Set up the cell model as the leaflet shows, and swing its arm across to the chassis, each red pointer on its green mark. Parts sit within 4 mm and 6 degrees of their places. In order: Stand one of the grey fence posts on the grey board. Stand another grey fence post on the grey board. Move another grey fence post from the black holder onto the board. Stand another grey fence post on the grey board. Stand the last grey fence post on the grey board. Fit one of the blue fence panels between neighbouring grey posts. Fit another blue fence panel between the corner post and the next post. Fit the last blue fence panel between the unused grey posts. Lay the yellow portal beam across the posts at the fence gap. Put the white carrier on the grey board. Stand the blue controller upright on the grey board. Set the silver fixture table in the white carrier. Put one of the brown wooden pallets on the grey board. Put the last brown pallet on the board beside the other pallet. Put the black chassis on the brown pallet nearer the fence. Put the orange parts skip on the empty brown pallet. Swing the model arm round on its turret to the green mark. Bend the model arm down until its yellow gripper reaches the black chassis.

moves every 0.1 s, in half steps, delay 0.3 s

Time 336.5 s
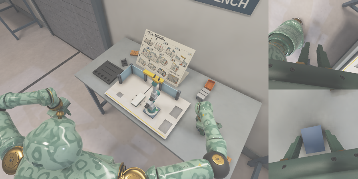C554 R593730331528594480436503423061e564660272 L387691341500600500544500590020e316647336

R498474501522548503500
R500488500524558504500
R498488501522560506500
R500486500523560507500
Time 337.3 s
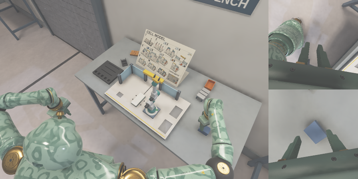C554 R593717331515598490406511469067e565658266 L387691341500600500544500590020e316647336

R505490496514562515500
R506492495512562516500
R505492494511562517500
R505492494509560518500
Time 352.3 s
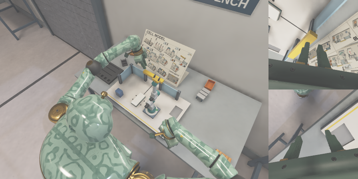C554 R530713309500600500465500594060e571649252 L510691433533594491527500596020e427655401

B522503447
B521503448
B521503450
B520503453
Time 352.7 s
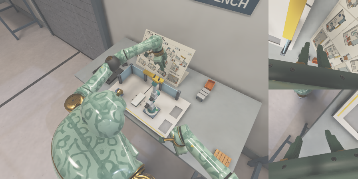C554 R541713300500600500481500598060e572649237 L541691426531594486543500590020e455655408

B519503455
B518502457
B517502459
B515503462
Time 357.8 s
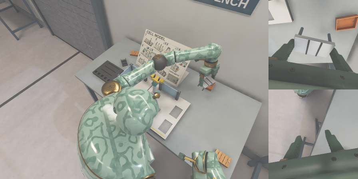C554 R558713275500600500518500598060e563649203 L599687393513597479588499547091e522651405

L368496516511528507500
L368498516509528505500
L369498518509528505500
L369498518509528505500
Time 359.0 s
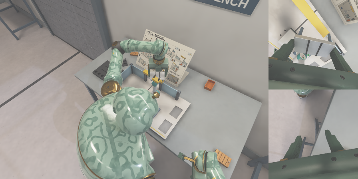C554 R558713275500600500519500598060e563649203 L521682404501600499600499490091e461651438

hold
B497505500
B492515501
B487524501
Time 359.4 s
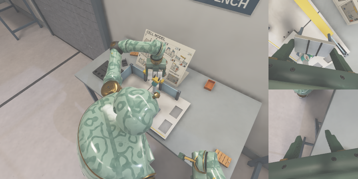C554 R558713275500600500519500598060e563649203 L519682404500600500599500489091e460651438

B483531502
B481536502
B479538502
B480537502
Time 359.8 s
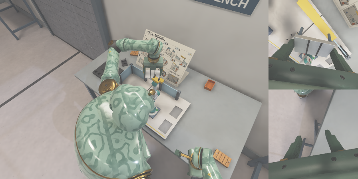C554 R553713280500600500518500598060e558649208 L514682408500600500599500489091e455651443

B482534502
B485527501
B490518501
hold
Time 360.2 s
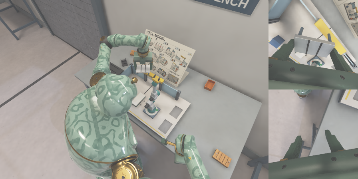C554 R539713293500600500518500598060e545649221 L499682421500600500599500490091e440651455

hold
hold
hold
hold
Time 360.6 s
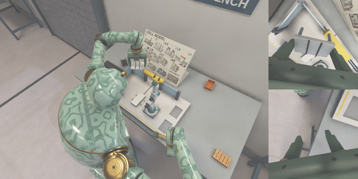C554 R532713300501600500517500598060e538649227 L492682428501600500599499490091e432651461

L498498451493512501500
L498498403485526504500
L497498386482530503500
L496502387481530505500
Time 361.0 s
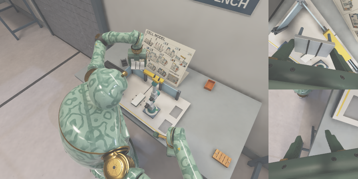C554 R532713300500600500517500598060e538649227 L492682428500600500599500490091e432651461

L493516394481530505500
L494532401482530506500
L494560421482532506500
L494586449483530508500
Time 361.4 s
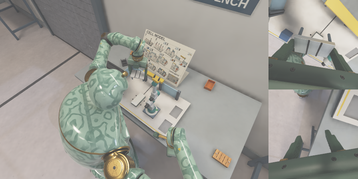C554 R533713299500600500517500598060e538649227 L492682408497600491596500472091e445649460

L492600473482530509500
L493598491485528509500
L495582496491520505500
L497558500497510502500
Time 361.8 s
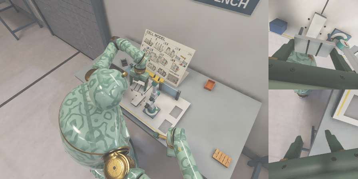C554 R533713299500600500517500598060e538649227 L491695388486597479585501448091e457658458

L497530500498504501500
hold
hold
hold
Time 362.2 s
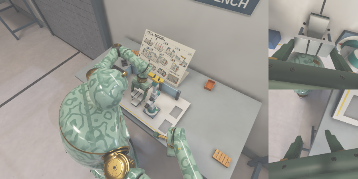C554 R533713299500600500517500598060e538649227 L490713387478594474576500435091e457671457

hold
L500500500
L500504500
L500508500502500499500
L500510500
L502510499500500497500
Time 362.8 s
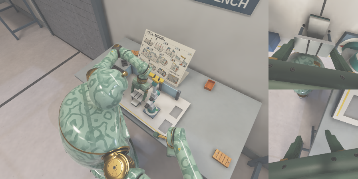C554 R533713299500600500517500598060e538649227 L490714387478594474576500435091e457672457

L502510499
L500510500
L498510501
L498510501
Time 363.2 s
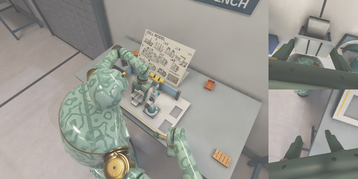C554 R533713299500600500517500598060e538649227 L490716387479594474576499435091e456673457

L500510500
L500510500
L500510500
L500508500
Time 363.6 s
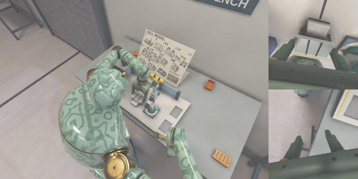C554 R533713299500600500517500598060e538649227 L490719387479594474576499435091e456675456

hold
L497502500
hold
hold
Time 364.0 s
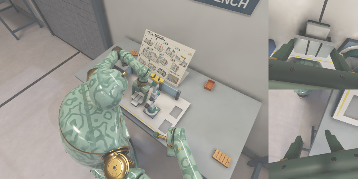C554 R533713299500600500517500598060e538649227 L490721387479594474576499435091e456676456

L500496500500500500517
L500494500
hold
hold
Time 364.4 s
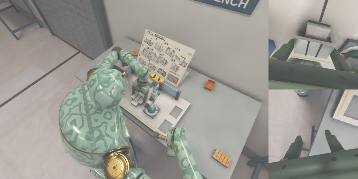C554 R533713299500600500517500598060e538649227 L490722387479594474576499435091e455676456

hold
hold
hold
hold
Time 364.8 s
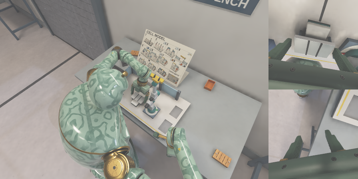C554 R533713299500600500517500598060e538649227 L490721387479594474576499435108e456676456

hold
hold
L499498498
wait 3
R548500493500510500518 L499474498
R597500488500520500500 L500446503
R612500484500522500500 L505436516
R611498487500522497500 L510438533
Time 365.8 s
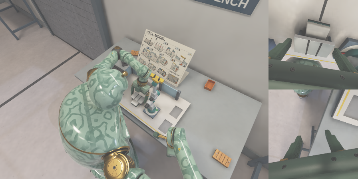C554 R534713299500600500518500598065e538649227 L490720387479594474576499435108e456676456

R613498486500524497500 L514458547
R615498484499524498500 L514480547
R613498486499522498500 L509494528
R613498486500522497500e520494535
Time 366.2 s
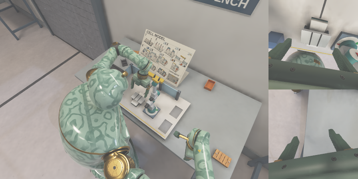C554 R559713296500600500535500594078e538650226 L492707392480595475576499435108e455668458

R613500486500522497500 L498500501
R613502486500524497500
R610518485499524496500
R599534487499522496500
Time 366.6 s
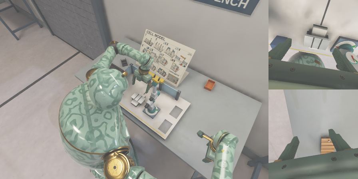C554 R584713293499600500550501586078e541650233 L494706397479594474576499435108e452666459

R559544492500514497500
R520544497500506497500
R504528499
R500508500
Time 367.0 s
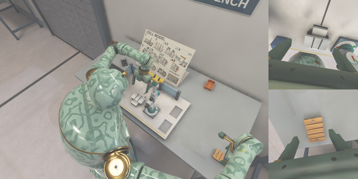C554 R605719291499600500564501577078e547653246 L494706397479594475576499435108e452666459

hold
hold
R497520500
R494538499
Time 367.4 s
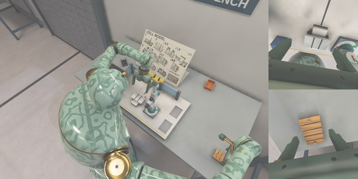C554 R607724291500600500565500576078e548657248 L494706397479594475576499435108e452666459

R496532498
R497518500500500500466
R498508501
R500506500
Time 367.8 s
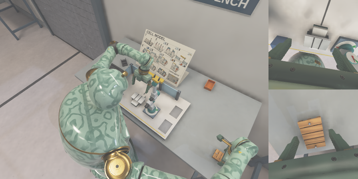C554 R606728291500600500565500576078e548659248 L494706397479594474576499435108e452666459

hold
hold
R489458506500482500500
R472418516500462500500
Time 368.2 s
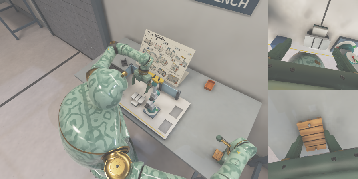C554 R606730291500600500565500576055e548660248 L493706397479594475576499435108e452666459

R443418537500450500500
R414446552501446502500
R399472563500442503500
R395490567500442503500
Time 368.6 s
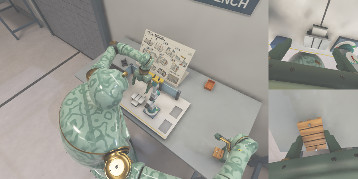C554 R602720293501600500550500587056e547655246 L494706397479594474576499435108e452666459

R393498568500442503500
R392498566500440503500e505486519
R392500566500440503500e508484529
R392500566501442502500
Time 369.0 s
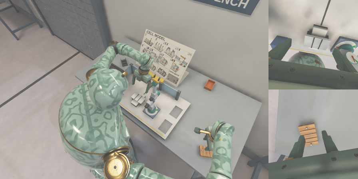C554 R580715307501600500509500600044e546650243 L494706397479594474576499435108e452666459

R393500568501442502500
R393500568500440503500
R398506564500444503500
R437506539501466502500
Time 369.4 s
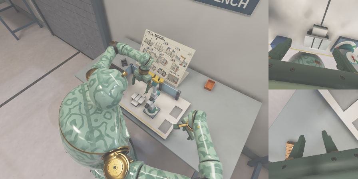C554 R557715322501600500464501593044e547647249 L494706397479594475576499435108e452666459

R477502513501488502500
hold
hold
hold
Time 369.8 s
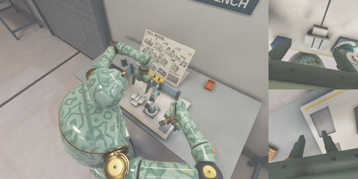C554 R540716333501600500437501577044e550647261 L493706397479594474576499435108e452666459

R532472473505512494534
R565446444510524487500
R574438432511528484500
R575438434509530483500
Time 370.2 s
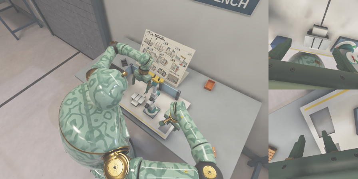C554 R541715332501600500437500578045e550647261 L494706397479594474576499435108e452666459

R578438437508530481500
R578438434506528482500
R577436433506528482500
R575438434505530481500
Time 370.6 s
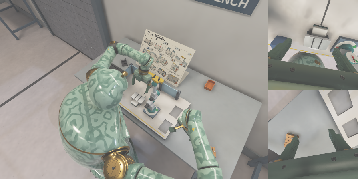C554 R558701317514599507456500590078e544642243 L494706397479594474576499435108e452666459

R567446443504526482500
R553458454502520486500
R528476474499512493500
R508492491
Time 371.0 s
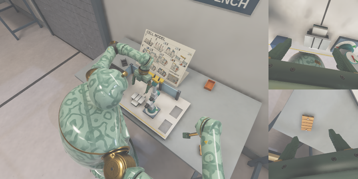C554 R575688303529596508477499597078e537639230 L494706397479594474576499435108e452666459

R500498500499500498500
hold
hold
hold
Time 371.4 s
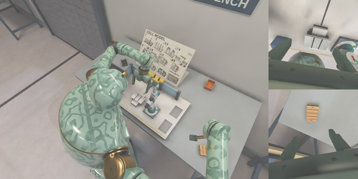C554 R581683298533594506484500599078e535638227 L494706397479594474576499435108e452666459

R535520506499512511500
R565544508498524524500
R555572508498528530500
R527590502499528528500
R504600499501528527500e525542532
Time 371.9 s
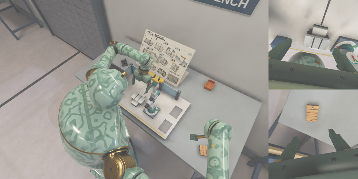C554 R583685299531595504487500599078e537638230 L493705397479594475576499435108e452666459

R494600499502526526500e518544524
R496580501502516516500
R497550500502506506500
R497524500501502502500
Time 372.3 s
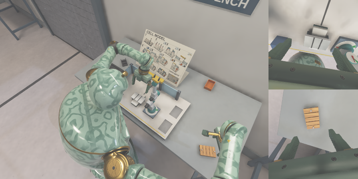C554 R591704300508600499508500600078e544645240 L493706397479594475576499435108e452666459

hold
hold
hold
R494528499
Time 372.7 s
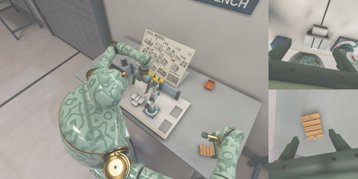C554 R590717300500600500516500599078e546651243 L494706397479594475576499435108e452666459

R492556499499500498500
R493554498
R497538500
R499526498
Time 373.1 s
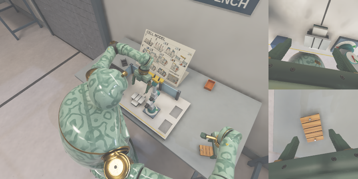C554 R590722300500600500516500599078e546653242 L493706397479594474576499435108e452666459

R499516498502500499466
R500510500
R500504500
hold
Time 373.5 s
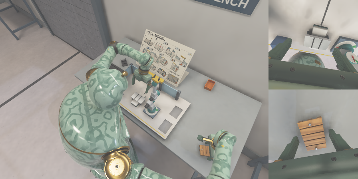C554 R589730300500600500516500599078e547658243 L494706397479594475576499435108e452666459

R497500500
hold
hold
hold
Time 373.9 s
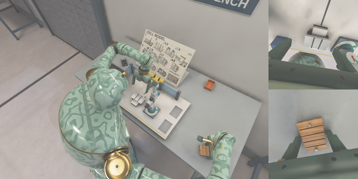C554 R589731300501600500516500599056e546658242 L494706397479594475576499435108e452666459

hold
R485464509500486500500
R467430523500472500500
R444436539500464500500
R421462551500458503500
R410482560500454503500
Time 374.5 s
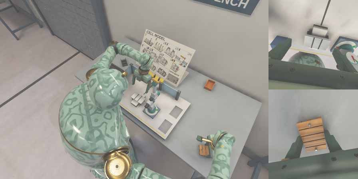C554 R589730300500600500515500599055e546657242 L494706397479594475576499435108e452666459

R409490563500454503500
R407492562501456502500
R408494561501456502500
R407494562500454500500
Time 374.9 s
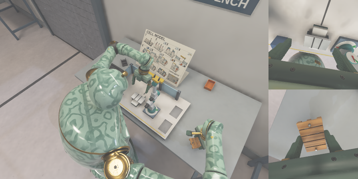C554 R573719311501600500481500598055e546651243 L494706397479594474576499435108e452666459

R407494562500454500500e511484560
R410498560500456503500
R415506556500458503500
R441522541501470502500
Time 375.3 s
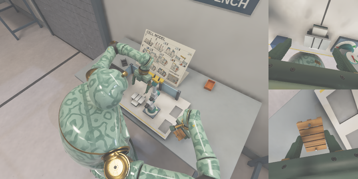C554 R552717325501600500449500586055e549649253 L494706397479594475576499435108e452666459

R469532522501484502500
R488522507
R497506500502498499500
hold
